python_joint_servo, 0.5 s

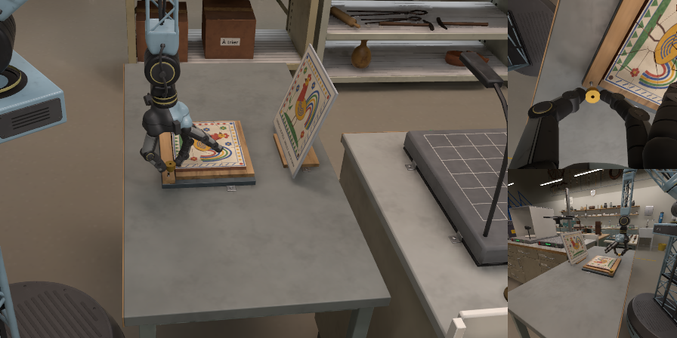R joints 28 36 3 144 7 -4 -24, 413 -166 80, 6 -1 -100, 99 -16 6, 22, tips 0 -23 176, 30 126 156, 0 22 179, -30 126 155. Torso joints 601. Base. Camera -353 -1253 1013, 57 58 -58, 75 -66 7
arm.servo_j([0.496, 0.636, 0.046, 2.509, 0.118, -0.065, -0.420])
arm.gripper.move(0.022)
arm.move_thumb(0.000, -0.023, 0.176)
arm.move_index(0.030, 0.126, 0.156)
arm.move_middle(0.000, 0.022, 0.179)
arm.move_ring(-0.030, 0.126, 0.155)
torso.move(0.601)
base.move(0.000, 0.000, 0.000)

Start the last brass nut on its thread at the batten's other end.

arm.servo_j([0.474, 0.657, 0.048, 2.513, 0.130, -0.089, -0.407])
arm.gripper.move(0.007)
arm.move_thumb(0.000, -0.015, 0.174)
arm.move_index(0.030, 0.127, 0.154)
arm.move_middle(0.000, 0.009, 0.174)
